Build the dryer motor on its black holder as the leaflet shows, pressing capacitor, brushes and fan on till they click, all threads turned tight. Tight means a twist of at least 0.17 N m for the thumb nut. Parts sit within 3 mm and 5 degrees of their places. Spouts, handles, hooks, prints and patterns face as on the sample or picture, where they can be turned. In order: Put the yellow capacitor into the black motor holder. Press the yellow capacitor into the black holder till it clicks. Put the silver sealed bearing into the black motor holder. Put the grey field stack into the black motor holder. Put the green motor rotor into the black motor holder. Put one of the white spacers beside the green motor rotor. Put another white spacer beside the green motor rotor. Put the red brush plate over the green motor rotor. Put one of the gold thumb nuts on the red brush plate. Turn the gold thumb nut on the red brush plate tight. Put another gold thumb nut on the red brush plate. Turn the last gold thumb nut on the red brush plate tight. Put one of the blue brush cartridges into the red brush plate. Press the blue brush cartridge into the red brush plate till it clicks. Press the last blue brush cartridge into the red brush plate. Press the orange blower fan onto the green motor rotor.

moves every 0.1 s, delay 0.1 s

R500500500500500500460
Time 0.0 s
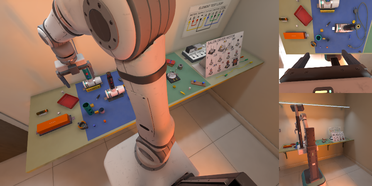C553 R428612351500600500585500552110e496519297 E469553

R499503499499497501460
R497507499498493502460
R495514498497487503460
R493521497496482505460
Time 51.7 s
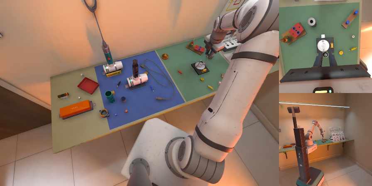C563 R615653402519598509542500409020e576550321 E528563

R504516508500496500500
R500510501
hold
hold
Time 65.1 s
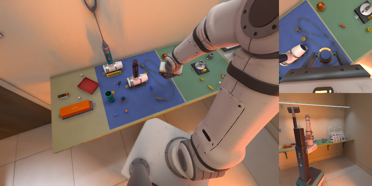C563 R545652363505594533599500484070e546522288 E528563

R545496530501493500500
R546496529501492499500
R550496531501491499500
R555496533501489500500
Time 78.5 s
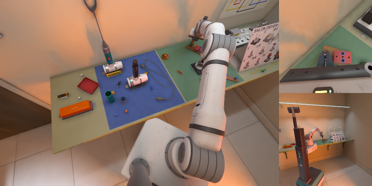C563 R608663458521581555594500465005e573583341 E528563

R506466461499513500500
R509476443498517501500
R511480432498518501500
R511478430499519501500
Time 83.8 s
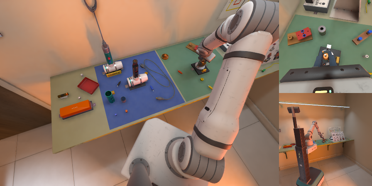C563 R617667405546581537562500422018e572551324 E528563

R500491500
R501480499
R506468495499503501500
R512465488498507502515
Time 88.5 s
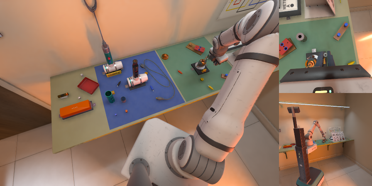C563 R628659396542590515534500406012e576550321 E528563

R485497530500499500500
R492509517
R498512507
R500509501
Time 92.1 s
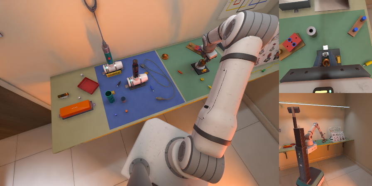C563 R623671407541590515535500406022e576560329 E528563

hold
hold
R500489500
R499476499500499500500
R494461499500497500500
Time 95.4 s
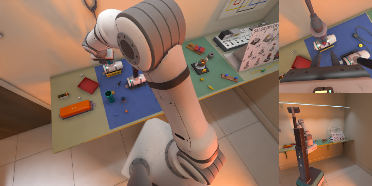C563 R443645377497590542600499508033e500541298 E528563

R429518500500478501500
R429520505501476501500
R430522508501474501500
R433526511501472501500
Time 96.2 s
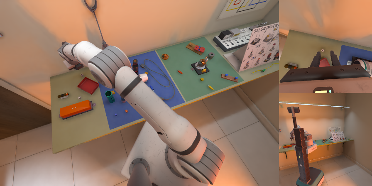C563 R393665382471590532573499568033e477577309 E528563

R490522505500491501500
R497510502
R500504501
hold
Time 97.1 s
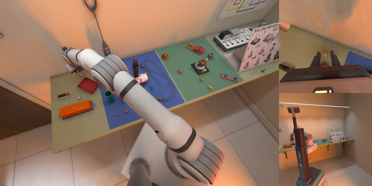C563 R390674382468590530568500574033e475585311 E528563

R500529498
R500524499
R500518500
R500508500
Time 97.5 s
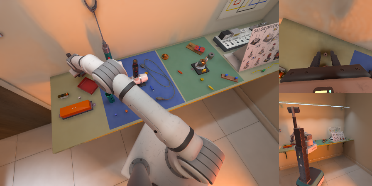C563 R390684382468590530567500574033e474590312 E528563

hold
hold
R500500500500500501467
hold
hold
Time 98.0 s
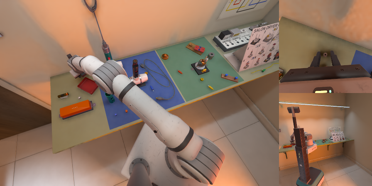C563 R390685382467590530568500574031e474591312 E528563

hold
hold
hold
hold
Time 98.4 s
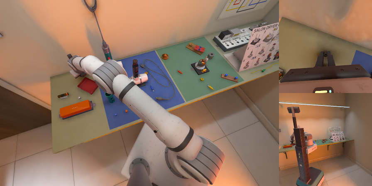C563 R390685382467590530568500574011e474591312 E528563

hold
R501489500500501500500
R504478499500503500500
R515464496500509500500
R529459493500515499500
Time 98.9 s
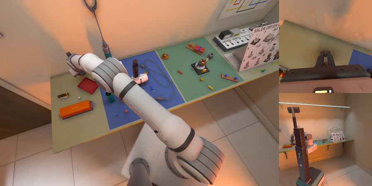C563 R393678381468590531571501570011e475583310 E528563

R544457491500521499500
R555460490500524499500
R562465490500525500500
R565468492500524499500
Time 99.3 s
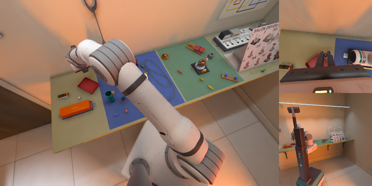C563 R412662378479589540589501546011e484560304 E528563

R567472495499522499500
R568474499499520499500
R569477503498518499500
R569478507498515499500
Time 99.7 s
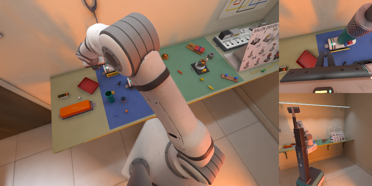C563 R439651377491590543598501520011e498544300 E528563

R569480511498512499500
R569482514498510499500
R568484517498509499500
R567486519499508499500
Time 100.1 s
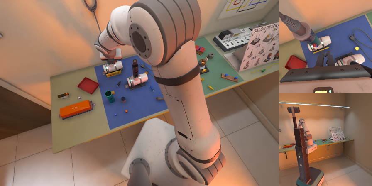C563 R466644382497591541600501505011e512535299 E528563

R567489519499507500500
R568492519499507500500
R568494518499508500500
R569497516499509499500
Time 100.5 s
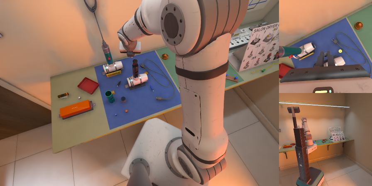C563 R493641390501592540600501495011e524531300 E528563

R569499514500510499500
R570502512501510499500
R570503510501511499500
R571504509501511499500
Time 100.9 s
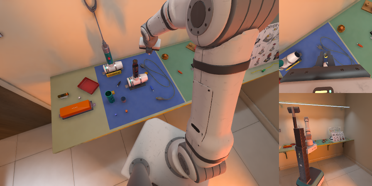C563 R521641395507592540598500481011e535530302 E528563

R570505508501512500500
R570506507501512500500
R571505506501511499500
R571505505501510499500
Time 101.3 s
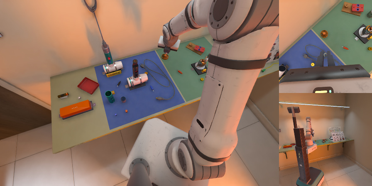C563 R549643398513591539594501466011e545530304 E528563

R571505505501510499500
R570505505501511499500
R570505505501510499500
R570507504501510499500
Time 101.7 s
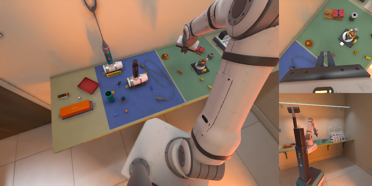C563 R577645400519591538588501453011e556533308 E528563

R570511504501510499500
R567516504501511499500
R556523503501510499500
R542527502501509499500
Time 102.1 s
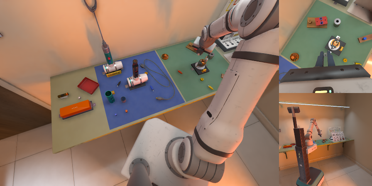C563 R603652402525590536581501441011e568539313 E528563

R523526500501506499500
R509520500
R501511500500501499500
hold
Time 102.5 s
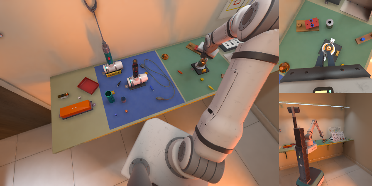C563 R610660402528589535578500437011e572544317 E528563

hold
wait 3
R500500499
R500501499
R500503499
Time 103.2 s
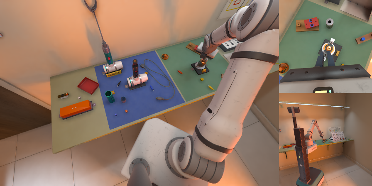C563 R609660402528589535577500437011e572545318 E528563

R500505500
R500506500
R500505500
R500505500
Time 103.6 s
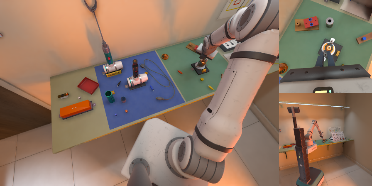C563 R609662402528589535577500437011e572546319 E528563

R500506500
R500506500
R500506500
R500506499
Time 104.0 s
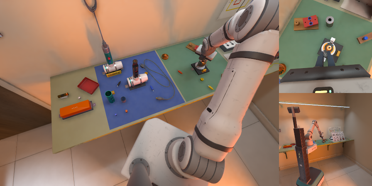C563 R610665402528589535577500437011e572547320 E528563

R500506500
R500506500
R500506500
R499506500
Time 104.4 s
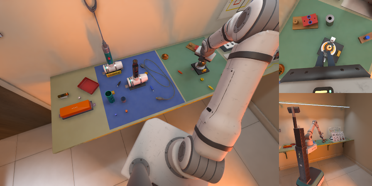C563 R610667402528589535577500437011e573548321 E528563

R500506500
R500506500
R500506499
R500506499
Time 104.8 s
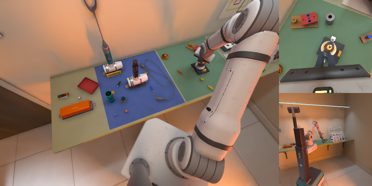C563 R609670402528590534577500437011e573550322 E528563

R500504500
R500503500
hold
hold
R500502500
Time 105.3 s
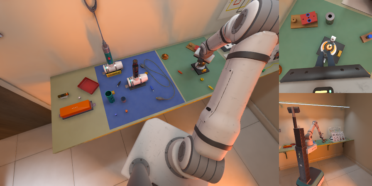C563 R610670402528589535577500437011e573550322 E528563

R500501500500500500510
R500500500
hold
hold
hold
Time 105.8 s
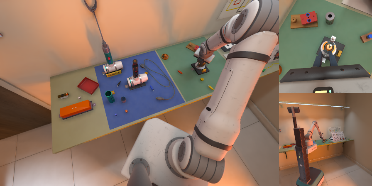C563 R609670402528589535577500437021e573550322 E528563

hold
R500489500
R500478501
R503464503
R507460509500499500540
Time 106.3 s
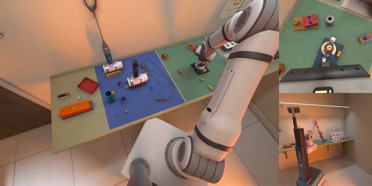C563 R610663403528589535577500437021e572546319 E528563

R518474527500496500540
R526496545501494500540
R527515559501493499540
R521519564501493499540
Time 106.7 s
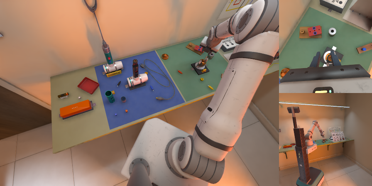C563 R618658418526589537581500442044e576554324 E528563

R515517566502493499540
R513517565502494499540
R512521556502494498536
R509523543502495498500
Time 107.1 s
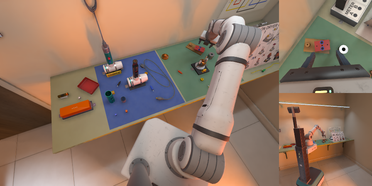C563 R624665443524588541586500449080e581580337 E528563

R505522525502497499500
R502519511
R500511503
hold
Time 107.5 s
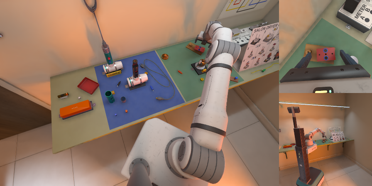C563 R625673450523587542588500452098e582593341 E528563

hold
hold
R500507499
R500515500
R500523500
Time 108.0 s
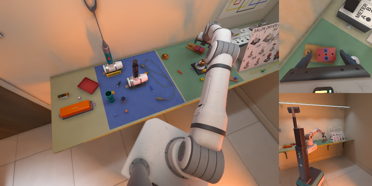C563 R625675450523587543588500452098e582595342 E528563

R500524500
R500520500
R500514499
R500506500
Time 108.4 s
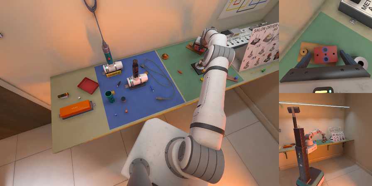C563 R625683450523587543588500452098e582600342 E528563

hold
hold
R500500500500499500460
R500500500500499500460
R500500499500500500460
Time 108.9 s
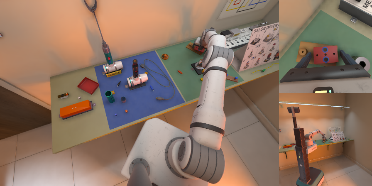C563 R625684450523587543588500452097e582601343 E528563

R500499500500500500460
R500499500500500500460
R500500500500500500490
R500499499500500500490
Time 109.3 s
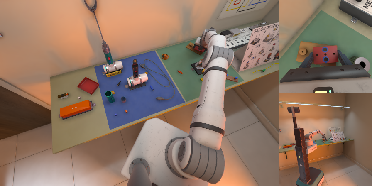C563 R625684450523587543588500452078e582601343 E528563

R500499500500500500490
R500499500
hold
hold
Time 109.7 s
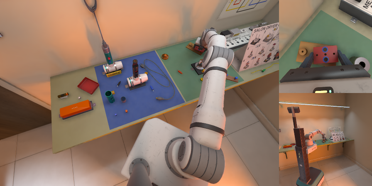C563 R625684450523587543588500452078e582601343 E528563

hold
hold
R500489500
R499477497500498500500
R496463488499493501500
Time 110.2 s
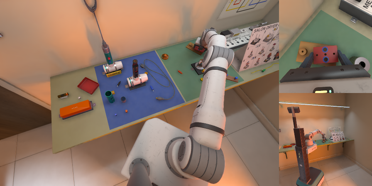C563 R625682450523587543588500453078e582597342 E528563

R492458475498487501500
R490458463498480501500
R489465454499476501500
R491472451500474500500
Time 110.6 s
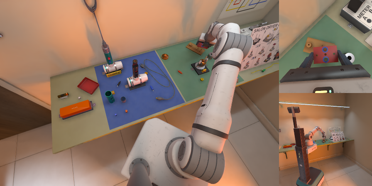C563 R622666439514588545596500471078e583572333 E528563

R492475452500474500500
R491475450500473500500
R490475447500472501500
R489483449501473501500
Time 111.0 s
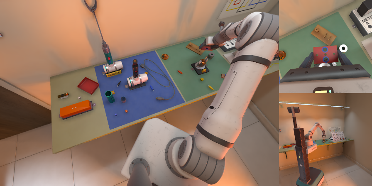C563 R618656420497588548600499507078e585553319 E528563

R490495457501476501500
R493509473500484500500
R497515488500491500500
R499512497
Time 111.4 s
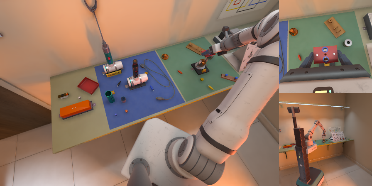C563 R615655405484587546594499534078e587549314 E528563

hold
hold
hold
hold
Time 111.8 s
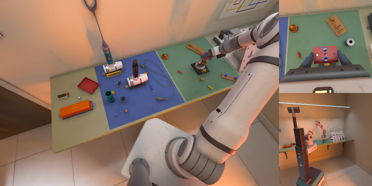C563 R615657405483587546593499536078e588549315 E528563

R501500499
R501501499
R502503499
R501504500
R500505500
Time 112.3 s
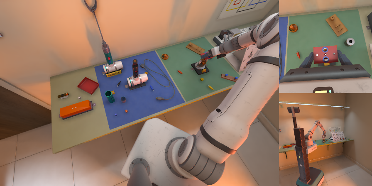C563 R616658404483587546593499536078e588550315 E528563

R499505500
R499506500
R500506500
R499506500
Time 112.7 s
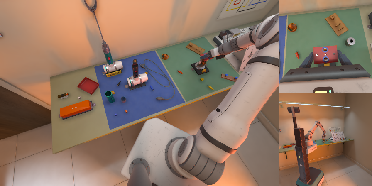C563 R616660404483587546593499536078e589551316 E528563

R499506500
R499506500
R500506500
R500506500
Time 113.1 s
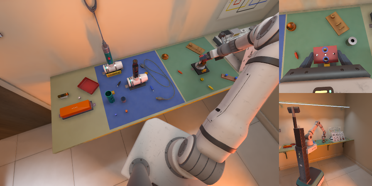C563 R615663405483587546593500536078e589552317 E528563

R500506500
R500506500
R500505500
R500505500
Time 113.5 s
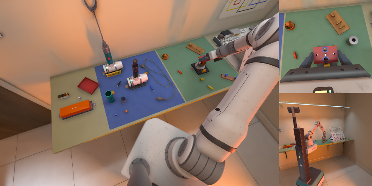C563 R615665405483587546593499536078e590554318 E528563

R500506500
R500507499
R500506499
R500505499
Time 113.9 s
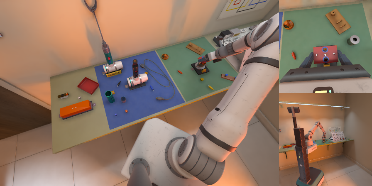C563 R615668405483587546593500536078e590555318 E528563

R500499500
hold
hold
hold
